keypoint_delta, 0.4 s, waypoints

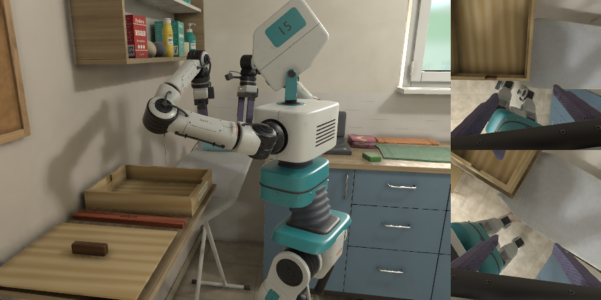R 74 292 1438, -9 99 -12, -22 10 97, 124. L -76 273 1264, 6 99 15, -3 -15 99, 124. Base. Camera 1450, 0 27 96, 100 1 0

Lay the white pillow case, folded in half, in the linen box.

R487548536460507516507493515 L478555631470506488441494496 B500500500
